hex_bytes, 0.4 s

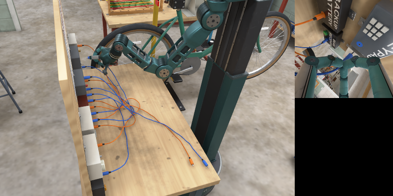R -263 724 1141, -82 37 44, -37 -92 7, 2, tips 0 -10 136, 5 3 134, -9 5 136. Base. Camera 938, 3 66 75, 100 -5 0

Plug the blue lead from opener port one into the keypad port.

89F820830808843765FFF800800800800800800800800800800800800
